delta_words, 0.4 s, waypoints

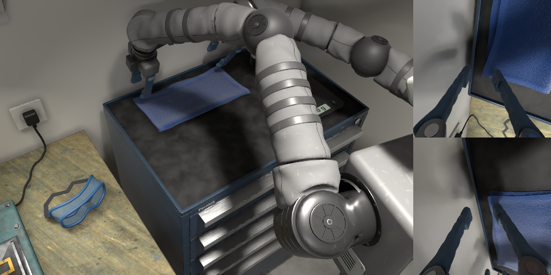R 52 778 1061, -32 88 35, 49 47 -74, 45. L -177 782 907, -17 95 26, 52 31 -80, 45. Camera 847, 2 74 67, 100 -2 0

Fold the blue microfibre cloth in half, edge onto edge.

R right 23 up 77 near 35 tipaway 0 L right 23 up 77 near 35 tipaway 0
